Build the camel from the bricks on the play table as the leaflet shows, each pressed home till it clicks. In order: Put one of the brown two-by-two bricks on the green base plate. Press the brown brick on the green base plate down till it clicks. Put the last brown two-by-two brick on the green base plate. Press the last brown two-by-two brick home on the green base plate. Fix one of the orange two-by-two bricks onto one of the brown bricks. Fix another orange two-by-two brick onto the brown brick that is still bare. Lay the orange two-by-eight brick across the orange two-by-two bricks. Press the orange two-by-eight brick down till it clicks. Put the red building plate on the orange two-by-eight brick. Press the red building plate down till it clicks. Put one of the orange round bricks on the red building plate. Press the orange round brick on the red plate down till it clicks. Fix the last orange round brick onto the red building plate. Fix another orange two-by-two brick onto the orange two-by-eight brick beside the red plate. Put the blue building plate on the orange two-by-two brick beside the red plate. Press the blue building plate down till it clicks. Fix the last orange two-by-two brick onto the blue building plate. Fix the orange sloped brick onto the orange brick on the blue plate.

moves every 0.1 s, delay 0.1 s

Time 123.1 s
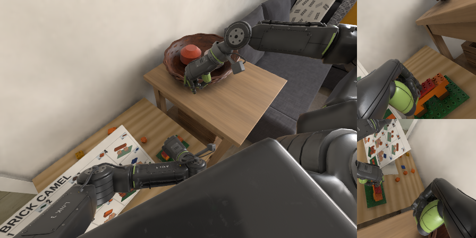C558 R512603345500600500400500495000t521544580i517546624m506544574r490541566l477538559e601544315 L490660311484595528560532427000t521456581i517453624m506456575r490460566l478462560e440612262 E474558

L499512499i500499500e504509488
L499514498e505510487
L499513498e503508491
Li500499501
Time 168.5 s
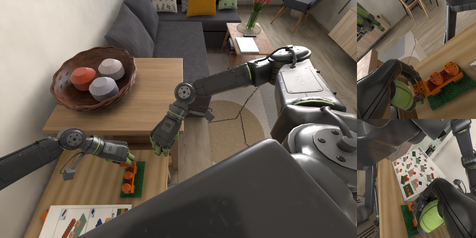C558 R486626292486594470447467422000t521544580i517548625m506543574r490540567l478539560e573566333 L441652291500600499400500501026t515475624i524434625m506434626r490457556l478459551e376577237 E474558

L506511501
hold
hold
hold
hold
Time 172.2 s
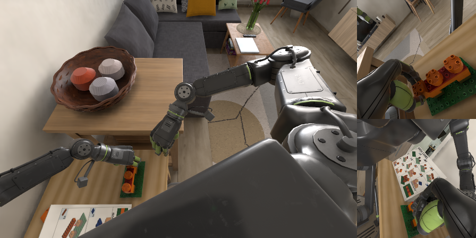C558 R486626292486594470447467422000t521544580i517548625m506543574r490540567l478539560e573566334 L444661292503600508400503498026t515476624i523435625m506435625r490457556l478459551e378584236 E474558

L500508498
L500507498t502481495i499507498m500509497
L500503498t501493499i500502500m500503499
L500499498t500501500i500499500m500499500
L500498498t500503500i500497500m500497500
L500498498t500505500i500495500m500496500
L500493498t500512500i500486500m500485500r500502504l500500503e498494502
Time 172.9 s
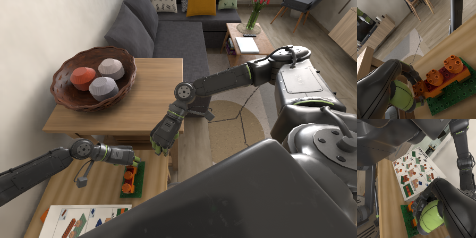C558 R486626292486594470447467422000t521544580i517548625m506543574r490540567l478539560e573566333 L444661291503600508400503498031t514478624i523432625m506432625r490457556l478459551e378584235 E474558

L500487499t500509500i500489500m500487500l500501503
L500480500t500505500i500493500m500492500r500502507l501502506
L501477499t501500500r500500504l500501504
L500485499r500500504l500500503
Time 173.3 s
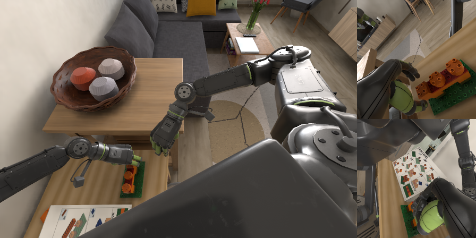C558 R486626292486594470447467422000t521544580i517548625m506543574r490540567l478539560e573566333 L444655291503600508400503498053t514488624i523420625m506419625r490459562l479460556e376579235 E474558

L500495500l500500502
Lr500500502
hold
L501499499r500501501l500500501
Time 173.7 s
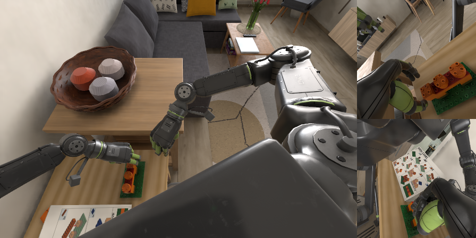C558 R486626292486594470447467422000t521544580i517548625m506543574r490540567l478539560e573566333 L444652291503600508400503498052t515487624i523420625m506420625r490459565l478460558e376579235 E474558

Lt500503500i500496501m500505498
Lt500510501i497487501m499518489
L500499499t500519500i495483500m499531471
Lt500521499i494483499m500530458r500500501
Lt500515498i495487498m501515466
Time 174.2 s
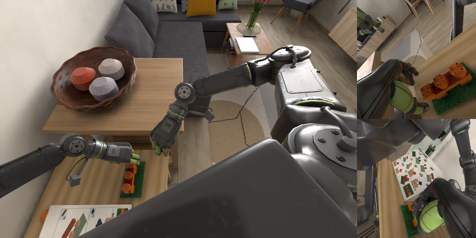C558 R486626292486594470447467422000t521544580i517548625m506543574r490540567l478539560e573566333 L444652291503600508400503499061t515501625i520405626m505447604r490460565l478460559e376579235 E474558

Lm501505480
Li498497499m501501492
hold
L498500499t500495501i499506501
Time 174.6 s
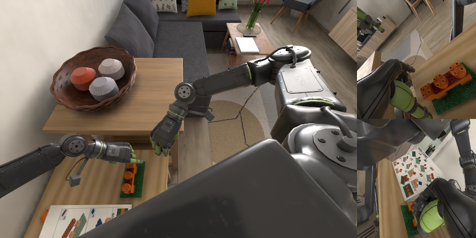C558 R486626292486594470447467422000t521544580i517548625m506543574r490540567l478539560e573566333 L444652291503600508400503499072t515512623i515395624m506456575r490460566l478460559e376579235 E474558

L485503496498502500500t500489501i500511501
L471507492495503500500t500486501i500514500
L461510487493503500500t500488497i500513493
L457512482493502500500t500489491i500514484
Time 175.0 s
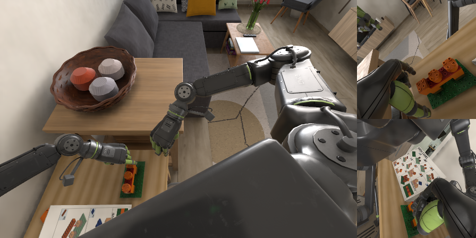C558 R486626292486594470447467422000t521544580i517548625m506543574r490540567l478539560e573566333 L435655289503600503400503501052t515499624i515409625m507457575r490460566l478460559e375579231 E474558

L458513476494501501500t501487483i501511484e494495483
L461513471495501502500i500503493e494494481
L464512467496500502500i501502497e495496477
L466512464496499502500t499500500i500501499e495495475
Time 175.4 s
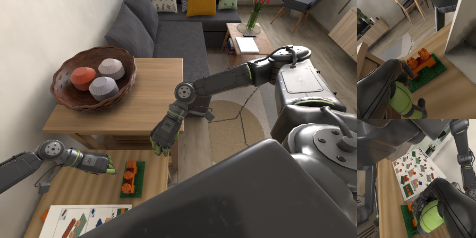C558 R486626292486594470447467422000t521544580i517548625m506543574r490540567l478539560e573566333 L417660277502600494400502503031t516485608i516421609m507457575r490460566l478460559e372577221 E474558

L468511463497499502500t499495501i501506497m500500498r500500498l501500499e496494475
L469510461497498502500t500497499i500502499m500500499r500500499l501500500e497494474
L470508462498498502500t501492497i501506498m500500498r500500498l501500499e497491474
L470507460498498501500t501501498i500498501m500500501r500500501l500501501
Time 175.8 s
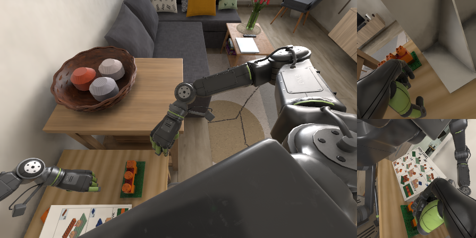C558 R486626292486594470447467422000t521544580i517548625m506543574r490540567l478539560e573566333 L402666261500599490400500500025t516481608i516426607m507457573r490460565l479460559e371573209 E474558

L470505460498498501500t500503499
L471505459498498500500l500500501
L474508462
L478511467499499500500
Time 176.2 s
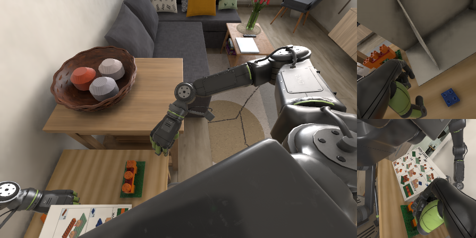C558 R486626292486594470447467422000t521544580i517548625m506543574r490540567l478539560e573566334 L389669243500599487400499497027t516483606i516424608m507457574r490460566l479461559e371570199 E474558

L485515477
L492516487
L498510495
L500502499
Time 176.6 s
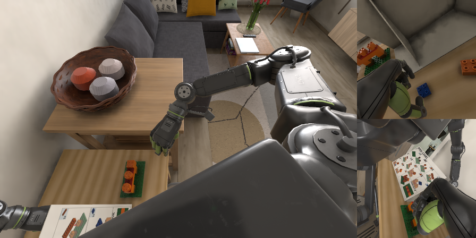C558 R486626292486594470447468422000t521544580i517548625m506543574r490540567l478539560e573566334 L383675234500599487400499496028t516483606i516424608m507457574r490460566l479461559e372572198 E474558

hold
hold
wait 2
L502499500
hold
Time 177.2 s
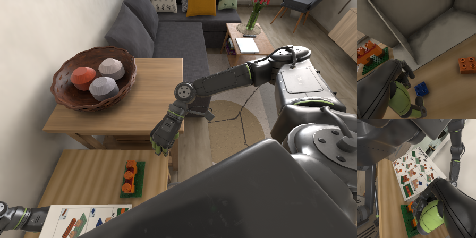C558 R486626292486594470447468422000t521544580i517548625m506543574r490540567l478539560e573566334 L383676234500599487400499496028t516483606i516424608m507457574r490460566l479461559e372572198 E474558

hold
hold
L501506500499498500500
L501512501499497500500
L501512501
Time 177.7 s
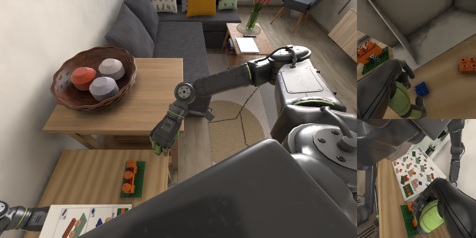C558 R486626292486594470447468422000t521544580i517548625m506543574r490540567l478539560e573566334 L383678235500599486400499495028t516483606i516424608m507457574r490460566l479461559e372574200 E474558

L501510500
L501508499
L501506499e500503506
L501503500
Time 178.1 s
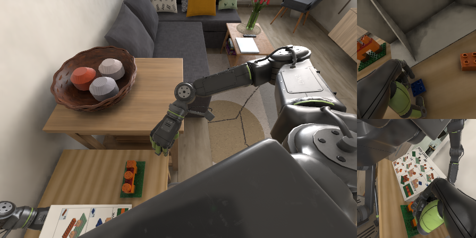C558 R486626292486594470447468422000t521544580i517548625m506543574r490540567l478539560e573566334 L383683235500599486400499494028t516483606i516424608m507457574r490460566l479461559e372577202 E474558

hold
hold
Lt500495500i500505500
hold
Li500505500
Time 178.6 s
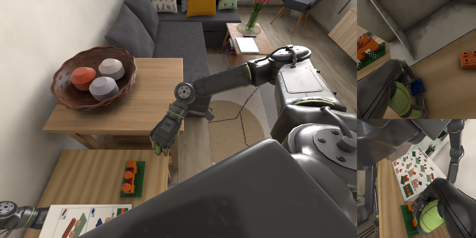C558 R486626292486594470447468422000t521544580i517548625m506543574r490540567l478539560e573566334 L383683235500599486400499494024t516480606i516426608m507457574r490460566l479461559e372577202 E474558

Li501505500
Lt501498500i501505500
Lt501500500i500505500
Lt500504500i501505500
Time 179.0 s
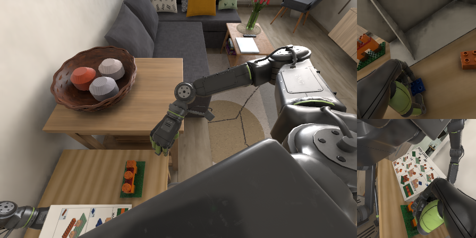C558 R486626292486594470447468422000t521544580i517548625m506543574r490540567l478539560e573566334 L383683235500599486400499494018t517477606i517433608m507457574r490460566l479461559e372577202 E474558

L501499499t500499500i500501500
Lt500495499i500502499m500500498r500500498l500500498
Lt500493499m500500497r500500497
Lt500494498i501504498m500500497r500500497l501500497
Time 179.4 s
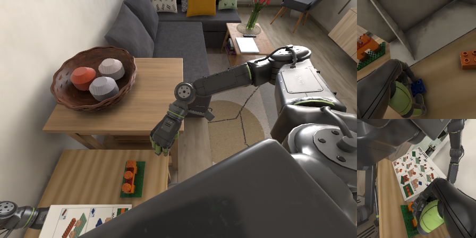C558 R486626292486594470447468422000t521544580i517548625m506543574r490540567l478539560e573566334 L383683235500599486400499494016t517477606i517434608m507457573r490460565l479461558e372577202 E474558

Lt500495499i501505498m500500497r500500497
Li501506498m500500497r500500497l501499498
Lm500500497r500500497l500500498
hold
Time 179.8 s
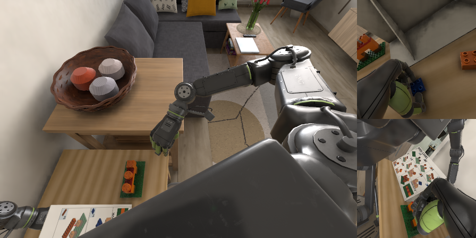C558 R486626292486594470447468422000t521544580i517548625m506543574r490540567l478539560e573566334 L383683235500599486400499494016t517475607i517433608m507456570r490460562l479460556e372576202 E474558

Lm500500497r500500497l500500498
L501498500
L501495500m500500497r500499497l500499498
L501493500
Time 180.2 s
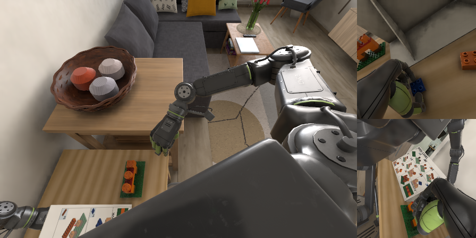C558 R486626292486594470447468422000t521544580i517548625m506543574r490540567l478539560e573566334 L383682235500599486400499494016t517475607i517433608m507456565r491460558l479460553e372576202 E474558

L501491500t500496498m500499498l500499498
L501490500m500499498r499499499
L501490499
L501488499
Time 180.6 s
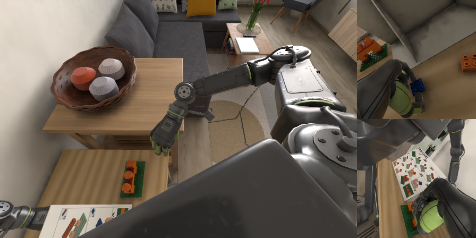C558 R486626292486594470447468422000t521544580i517548625m506543574r490540567l478539560e573566334 L383679235500599486400499494016t517475607i517433608m507455563r490459556l478459551e372574200 E474558

L501486500r500498499l500499500
L501489500
hold
L501498500
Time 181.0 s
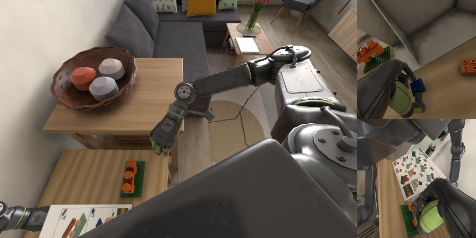C558 R486626292486594470447468422000t521544580i517548625m506543574r490540567l478539560e573566334 L383675235500599486400499494016t517475607i517433608m507455563r490457556l478458551e371571198 E474558

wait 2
L501490499
L501481501
L503478513500499500500
L505480527499499500500
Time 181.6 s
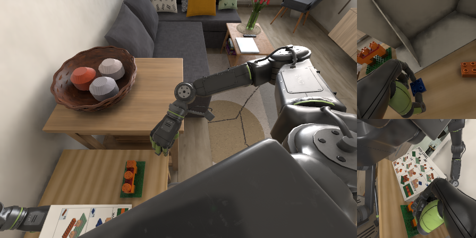C558 R486626292486594470447468422000t521544580i517548625m506543574r490540567l478539560e573566334 L383670236500599486400499494016t517475607i517433608m507455563r490457556l478458551e371568197 E474558

L509486539498499499500
L514492546498499499500
L523493546e499508533
L532491539499500500500
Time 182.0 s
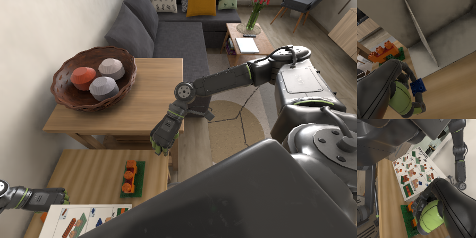C558 R486626292486594470447468422000t521544580i517548625m506543574r490540567l478539560e573566333 L388665253502599484400500492016t517475607i517433608m507455563r490457556l478458551e370572208 E474558

L539488533499501501500
L542488528
L544488527500501501500
L544489528500501502500
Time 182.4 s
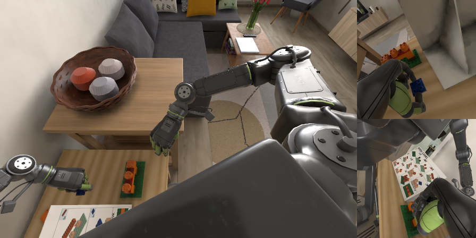C558 R486626292486594470447468422000t521544580i517548625m506543574r490540567l478539560e573566333 L405660268500598482400499493016t517475607i517433608m507455563r490457556l478458551e371574218 E474558

L544489528500501502500e506505531
L544489527500501501500e507502534
L545489527500501501500
L545490525500501501500
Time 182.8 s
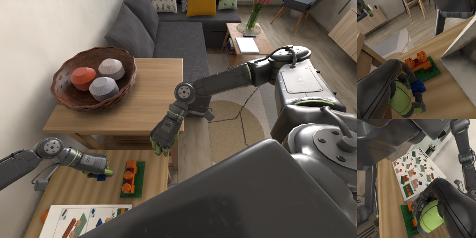C558 R486626292486594470447467422000t521544580i517548625m506543574r490540567l478539560e573566333 L421656279498598481400497495016t517475607i517433608m507455563r490457556l478458551e373576229 E474558

L542493524500501501500
L537499521500501501500
L527507515500501501500
L515513507
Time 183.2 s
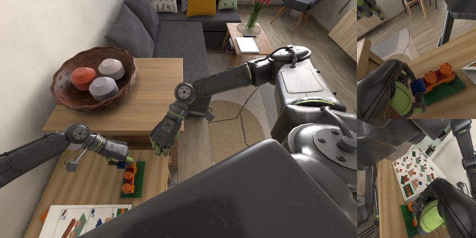C558 R486626292486594470447467422000t521544580i517548625m506543574r490540567l478539560e573566333 L441655290495598480400495497016t517475607i517433608m507455563r490457556l478458551e381580246 E474558

L506510502
hold
hold
hold
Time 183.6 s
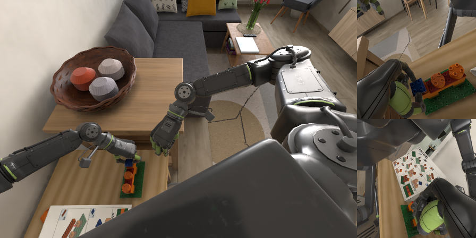C558 R486626292486594470447467422000t521544580i517548625m506543574r490540567l478539560e573566333 L443658292495598480400494497016t517475607i517433608m507455563r490457556l478458551e383582247 E474558

hold
hold
L499499499
hold
hold
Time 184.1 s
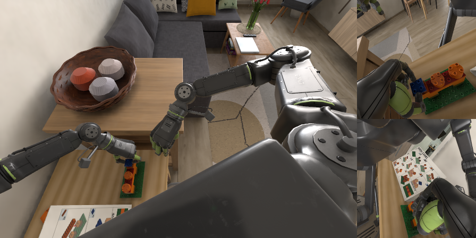C558 R486626292486594470447467422000t521544580i517548625m506543574r490540567l478539560e573566333 L443658292495598481400494497016t517475607i517433608m507455563r490457556l478458551e383582247 E474558

Lt499496497
hold
hold
L500501499e500498502
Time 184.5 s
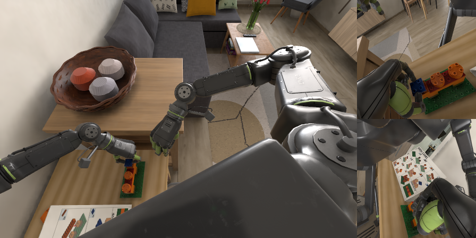C558 R486626292486594470447467422000t521544580i517548625m506543574r490540567l478539560e573566333 L443658292495598481400494497016t517475607i517433608m507455563r490457556l478458551e383582247 E474558

L501503498501500499500
L501504499502501498500
L501504498
L501503499501500499500
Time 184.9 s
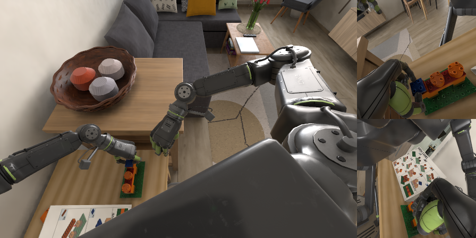C558 R486626292486594470447467422000t521544580i517548625m506543574r490540567l478539560e573566333 L443660292497598482400496498016t517475607i517433608m507455563r490457556l478458551e383583247 E474558

L501503499
L500503499
L500502499
L500502499
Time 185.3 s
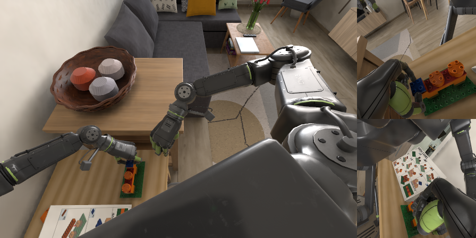C558 R486626292486594470447467422000t521544580i517548625m506543574r490540567l478539560e573566333 L443661292497598483400497498016t517475606i517433608m507455563r490457556l478458551e383583247 E474558

hold
hold
L500498499501499501500
L500495500502498502500
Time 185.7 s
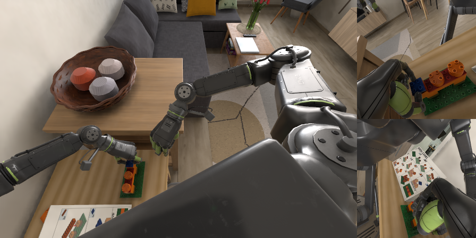C558 R486626292486594470447467422000t521544580i517548625m506543574r490540567l478539560e573566333 L443661292497599483400496497015t517474606i517433608m507455563r490457556l478458551e383583246 E474558

hold
L500499499
L500502499
L500504499
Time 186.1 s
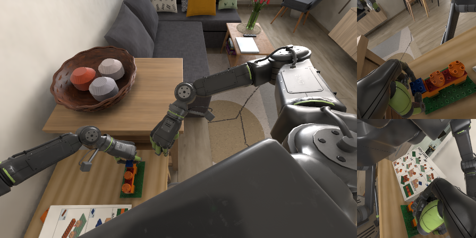C558 R486626292486594470447467422000t521544580i517548625m506543574r490540567l478539560e573566333 L443661292496599484400495496015t516474606i517433608m507455563r490457556l478458551e382583246 E474558

hold
hold
hold
L501498499502499503500
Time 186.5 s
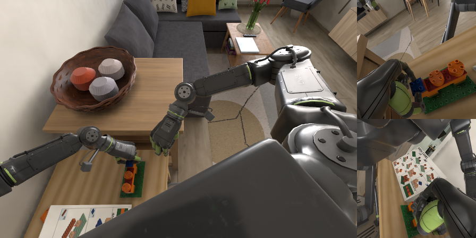C558 R486626292486594470447467422000t521544580i517548625m506543574r490540567l478539560e573566333 L443661292496599484400495496015t517474606i517433608m507455563r490457556l478458551e382583246 E474558

L501495499503499506500
L501496499502500504500
hold
L501502499
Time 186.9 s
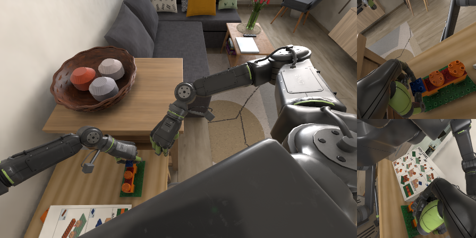C558 R486626292486594470447467422000t521544580i517548625m506543574r490540567l478539560e573566333 L443660292490599487401490495015t516474607i517433608m507455563r490457556l478458551e382581246 E474558

L501504499
hold
L500501499
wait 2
L501498499503500504500
